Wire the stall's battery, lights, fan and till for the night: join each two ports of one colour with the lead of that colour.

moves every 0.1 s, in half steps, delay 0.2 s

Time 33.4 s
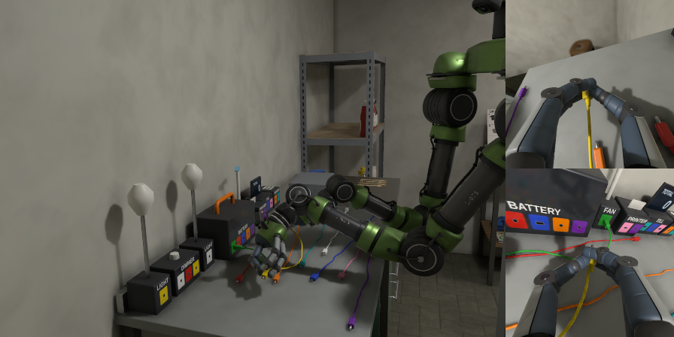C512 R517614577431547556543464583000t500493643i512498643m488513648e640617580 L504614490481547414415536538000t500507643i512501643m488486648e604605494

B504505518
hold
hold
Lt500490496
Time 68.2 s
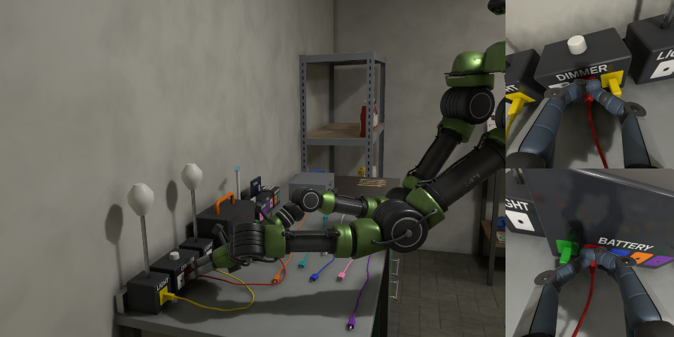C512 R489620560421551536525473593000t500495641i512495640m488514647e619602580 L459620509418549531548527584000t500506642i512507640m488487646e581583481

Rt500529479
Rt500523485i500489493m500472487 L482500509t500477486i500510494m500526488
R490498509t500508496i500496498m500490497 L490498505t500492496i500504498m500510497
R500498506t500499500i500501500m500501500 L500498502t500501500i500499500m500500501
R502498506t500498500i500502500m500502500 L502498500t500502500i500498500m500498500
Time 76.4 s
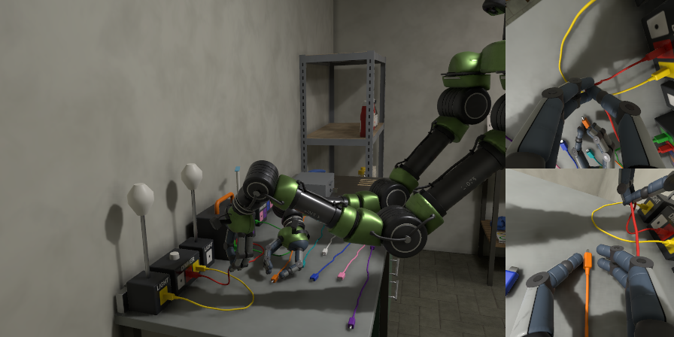C512 R513625515454547425412464532021t500481645i512518646m488519647e608594581 L487610495487599491442500581000t500504644i512498646m488498645e585587485

R502506500t500505500i500495500m500495500
R502506502t500504500i500495500m500496500
R502504502t500499500i500495500m500501500
R502502504i500495500
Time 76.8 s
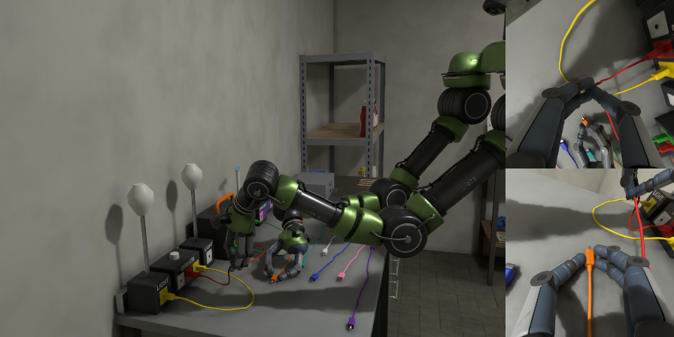C512 R513627515454547425412464532010t500487645i512513646m488513646e608594581 L487610494487599491442500581000t500504644i512498646m488498645e585587485

R502498504i500495500
R502496504i500495500m500499500
R504490508500504500500t500513495i500491496m500488496
R509480512500510500500t500527485i500481489m500477490
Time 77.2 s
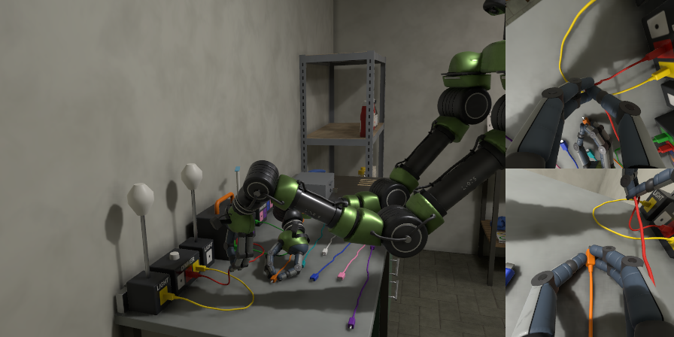C512 R513627515454547425412464532007t500487645i512508647m488514647e608594581 L487610494487599491442500581000t500504644i512498646m488498645e585587485

R511464515498518500500t500531480i500478486m500474486
R513450517500524500500t500522487i500487492m500476488
R515438521498530500500t500515493i500493496m500478490
R517434523500532500500t500510496i500496498m500481492
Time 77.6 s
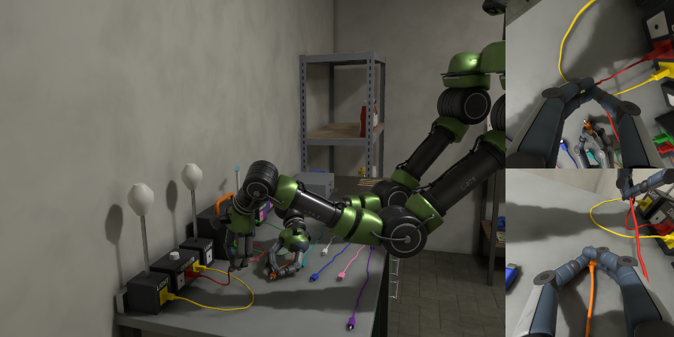C512 R513625517451547427413464535000t500493642i512498642m488514647e610596581 L486610495487599491442500581000t500504644i512498646m488498645e585587485

R515448519498526500500
hold
hold
hold
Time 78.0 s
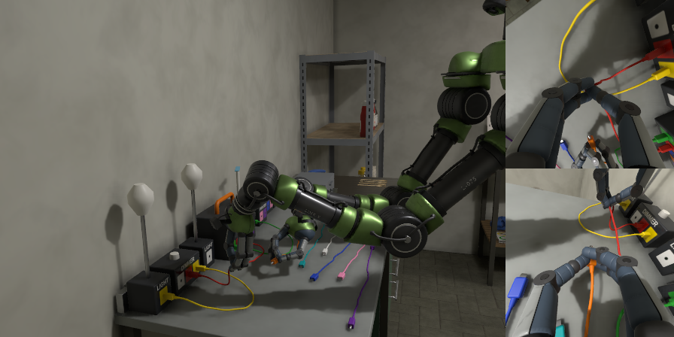C512 R515616520440547435420464548000t500492643i512498642m488514647e617601583 L487610495487599491442500581000t500504644i512498646m488498645e585587485

R502498502500500502500
hold
hold
R501492510502512500500 L502498502
R501488520504524500500 L502502504
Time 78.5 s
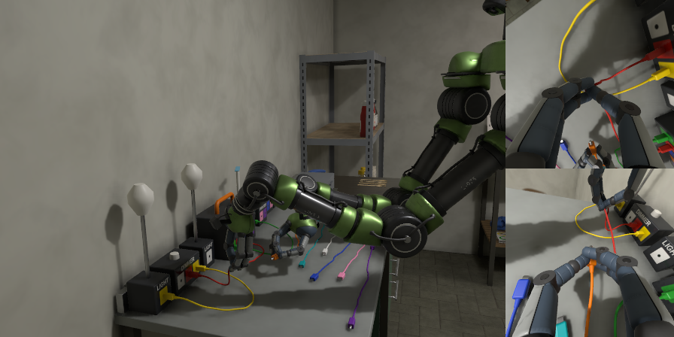C512 R515614521438546437422464551000t500492643i512498642m488514647e618602583 L486610495487599491442500581000t500504644i512498646m488498645e585587485

R500484534506538502500 L510510507500506500500
R502484546508546502500 L523520513498512500500
R501486558510550501500 L539538518500522500500
R501488566510552501500 L551554525500530500500
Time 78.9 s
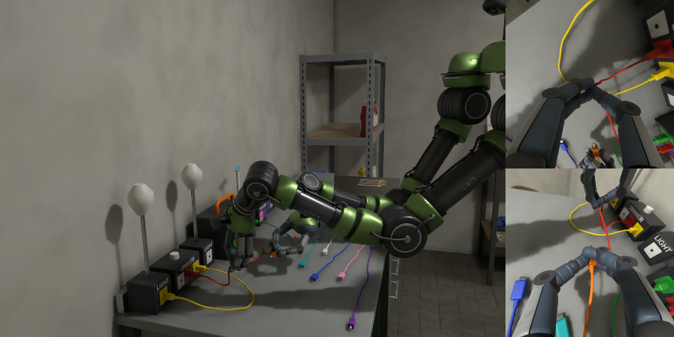C512 R514613523432547444427463557000t500492643i512498642m488514647e621604583 L487611495487599491442500582000t500504644i512498646m488498645e585588485

R500490574508552502500 L557564527500534500500
R500494580508552502500 L556564529500534500500
R498498584508552502500 L547552524500528500500
R497500586510552501500 L535540518500520500500t500466473i500529481m500527482
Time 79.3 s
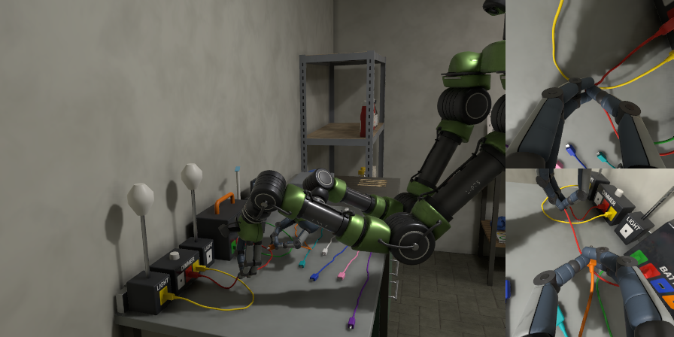C512 R514611533420549467445459573000t500492643i512498642m488514647e628608584 L493618498485599492454500589000t500504644i512498646m488498645e590593486

R495504588510552503500m500481491 L521522511500512500500t500475482i500520487m500518488
R493506589510552503500 Lt500495495i500501496m500500497
R491508589510552503500 L506500504t500511501i500488500m500487501
R491510587510552501500t500513494i500494497m500479490 L504492502t500508502i500493501m500492502
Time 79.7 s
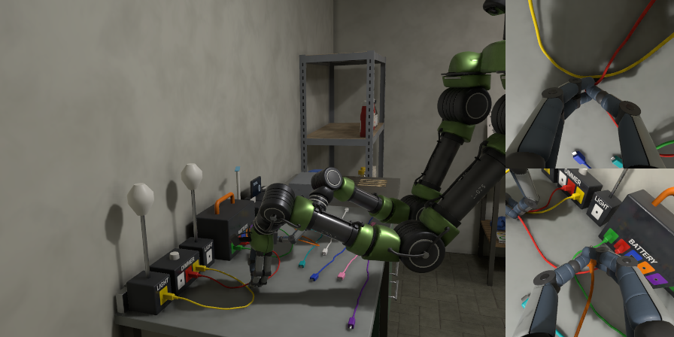C512 R513612547414550492467455583000t500492643i512498642m488514647e633610585 L499625501484599494466500594000t500504644i512498646m488498645e596598486

R486512585510552501500t500517491i500491495m500476488 L504478502t500518504i500483503m500483504
R484514579510552501500t500520489i500488493m500473486 L506460500t500518502i500486502m500486502
R480516573510552501500t500515493i500493496m500477489 L512434497t500510501i500491501m500492501
R479516565508550502500t500511496i500497498m500481491 L520414493t500502500i500498500m500498500
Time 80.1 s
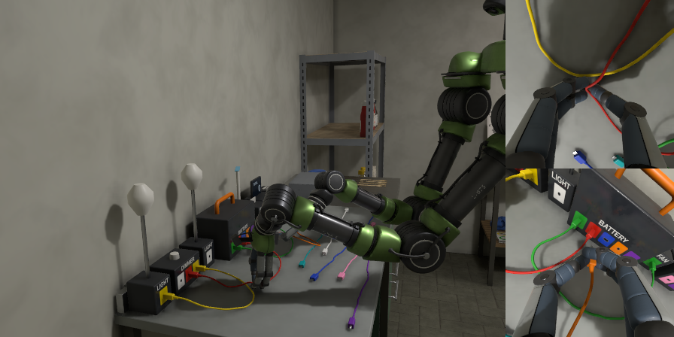C512 R511613561415549519491451586000t500492643i512498642m488513647e634611585 L499625502484599494467500594007t500512645i512489646m488488646e596598486

R479516555508546502500i500497498 L526408491
R480514541506538502500 L528418491t500498500
R487508527504526502500 L524444493
hold
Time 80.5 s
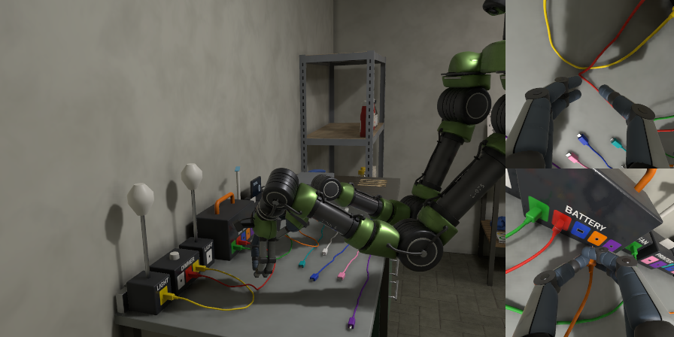C512 R507616572423547543514447583000t500492644i512498642m488513646e632610584 L501614501484599494467500594024t500522646i512480647m488481647e594596486

L508486500
R500498502
hold
hold
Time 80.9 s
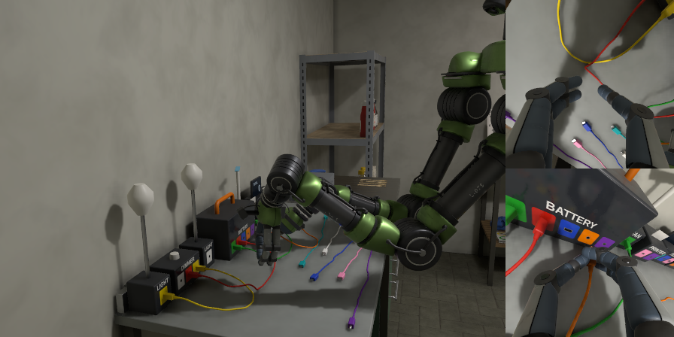C512 R506617575428545552524445580000t500491644i512498642m488513646e630608583 L504607500484599494467500594023t500521646i512481647m488481647e593596485

R490506505502496500500
R480512507502494500500
R474514509500494500500
R475512511
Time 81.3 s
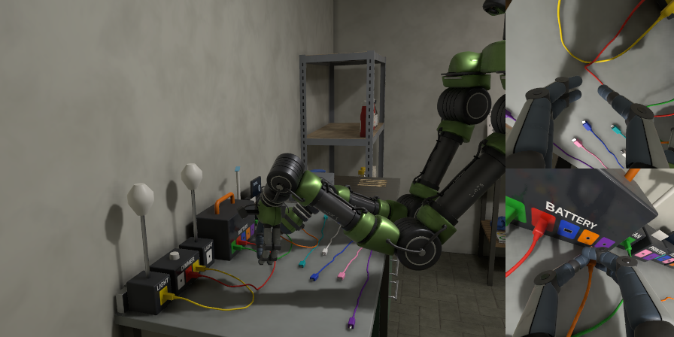C512 R505618575428545552524445580000t500491644i512498642m488513646e629608583 L504607500484599494467500594023t500521646i512481647m488481647e593596485

R480508509
R484502507500498500500
R488500507
R490498507
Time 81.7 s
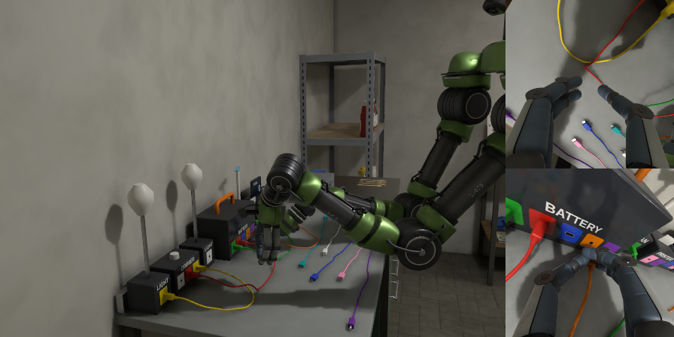C512 R501620577427545551522445581000t500491644i512498642m488513646e627607583 L504607500485599494467500594023t500521646i512481647m488481647e593596485

R490500507
R488500507
R484502507t500514493i500494497m500479490
R480502509t500518490i500491495m500476488
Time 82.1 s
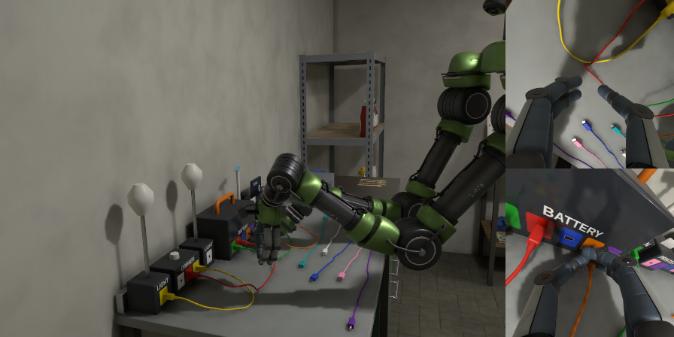C512 R499620577426545550521445581000t500491644i512498642m488513646e626606583 L504607500484599494467500594023t500521646i512481647m488481647e593596485

R477502511t500522488i500488493m500474487
R475502511t500525485i500486491m500471484
R473502513t500527483i500484490m500468482
R469502516t500532477i500482488m500469484
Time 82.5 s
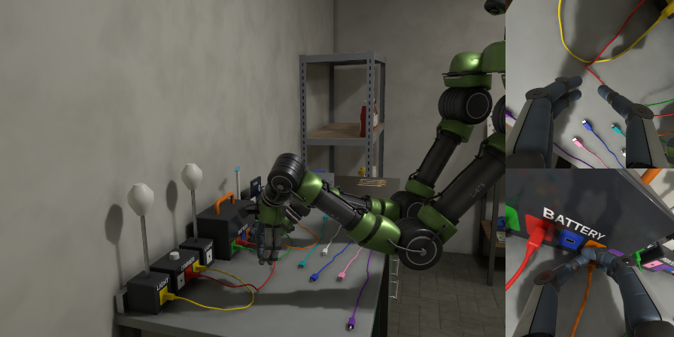C512 R498620577427546550521445581000t500492643i512497642m488513646e624605583 L504607500484599494467500594023t500521646i512481647m488481647e593596485

hold
Ri500484489
Rt500528481m500466483
hold
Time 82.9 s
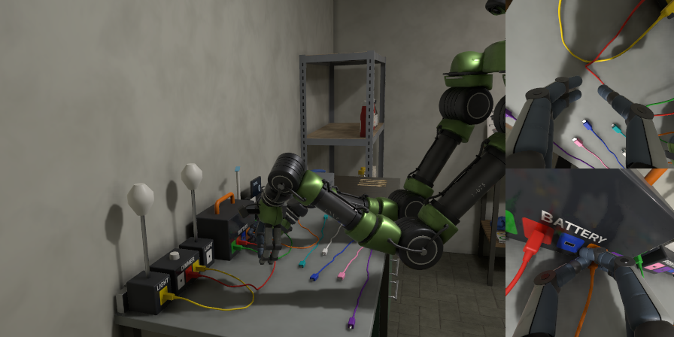C512 R496621578427546551521445581000t500496640i512494641m488515646e622604583 L505607500484599494467500594023t500521646i512481647m488481647e593595485

hold
R492496508t500514492i500492495m500481493
R500496506t500499500i500499500m500499500
R502496506t500499500i500501500m500501500
R502496506t500498500i500502500m500502500
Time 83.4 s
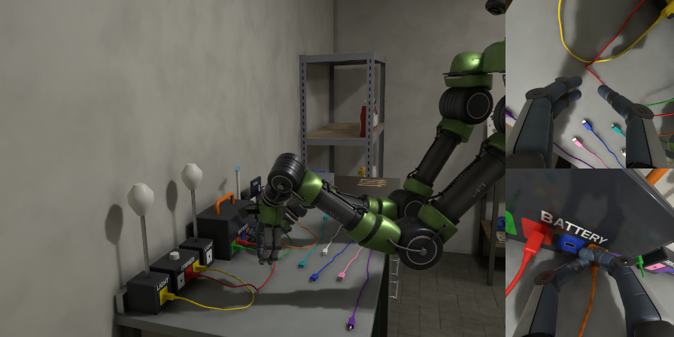C512 R496621578427546551521445581000t500496640i512494640m488516647e622604583 L504607500484599494467500594023t500521646i512481647m488481647e593595485

R506496506t500502500
Rt500502499
R506496508
R504496508t500502499i500502501
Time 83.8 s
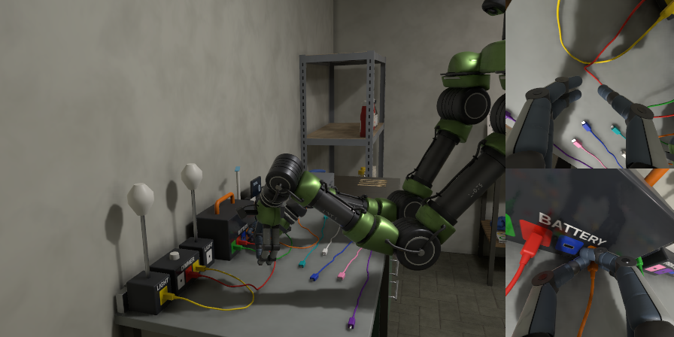C512 R495621579426545550521445581000t500493641i512495640m488518647e623605583 L504607500485599494467500594023t500521646i512481647m488481647e593596486

R506496508t500498501i500511503m500499500
R510494505t500494503i500516505m500497500
R514490503t500492503i500518506
R522484499i500514504
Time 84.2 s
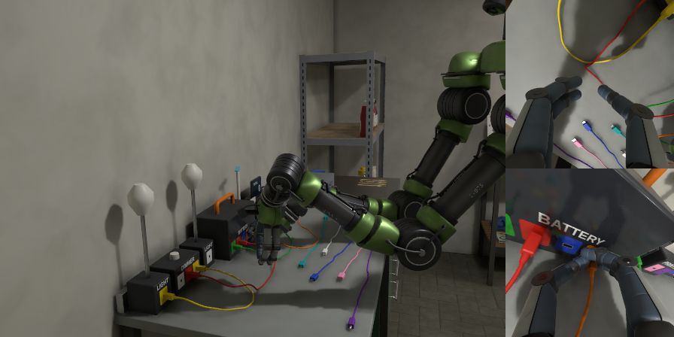C512 R496620579426545550521445581000t500491642i512498641m488518647e623605583 L504607500485599494467500594023t500521646i512481647m488481647e593596485

R538472490t500497502i500510503
R555456479t500499501i500504501
R571444472i500500501
R577440470t500501500i500499500
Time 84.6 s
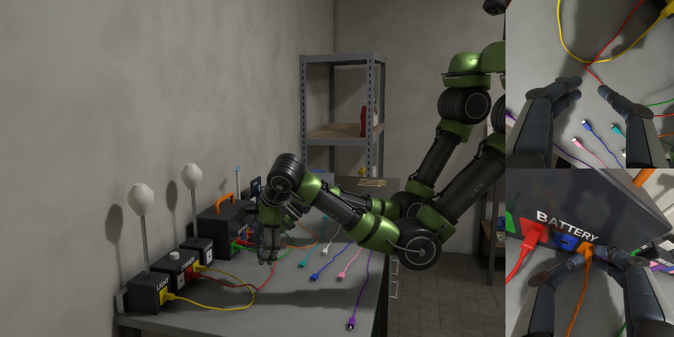C512 R499618579426545550521445581014t500484645i512515646m488515647e625606584 L504607500485599494467500594023t500521646i512481647m488481647e593596485

R559452479
R537472488
hold
hold
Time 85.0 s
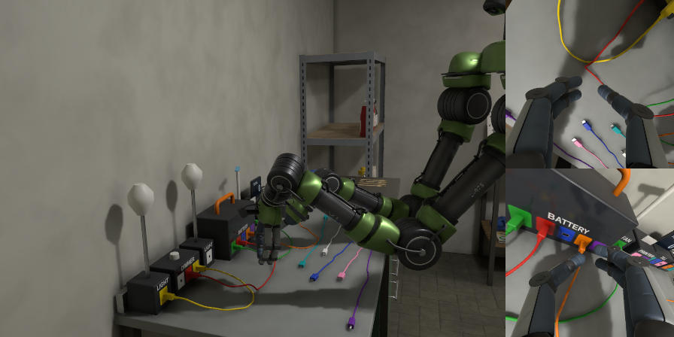C512 R510609574426545550521445581013t500484645i512514646m488515647e631609583 L504607500484599494467500594023t500521646i512481647m488481647e593596485

hold
hold
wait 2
B500496496
B498485486
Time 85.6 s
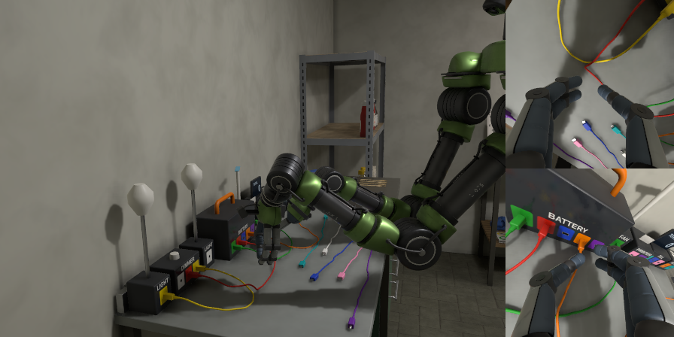C512 R511609574426545550521445581013t500485645i512514646m488515647e631609582 L504607500484599494467500594023t500521646i512481647m488481647e593596485

B495469472
B492454460
B491445452
B490443449
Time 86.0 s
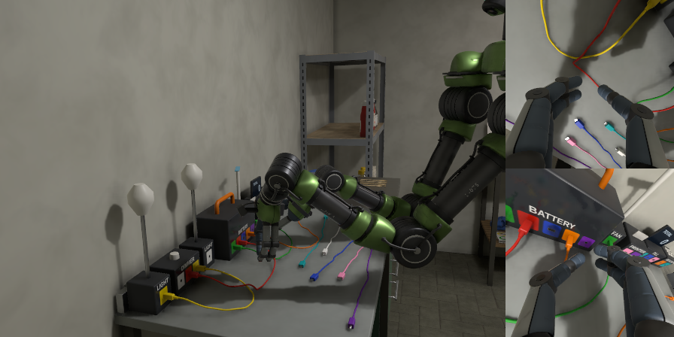C512 R513609584429545554524444579013t500485645i512514646m488515647e635609590 L504608510485599496470499595023t500521646i512481647m488481647e593596495

B491448453
B493459463
B496475476
hold
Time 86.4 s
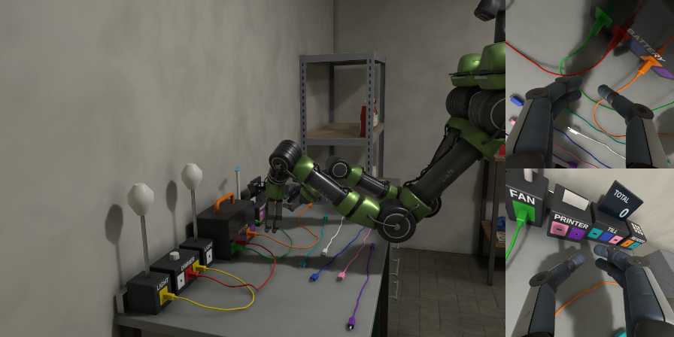C512 R530609633436546562535445576013t500485645i512514646m488515647e650609618 L511607561484599496484501599023t500521646i512481647m488481647e596596529

hold
hold
hold
hold
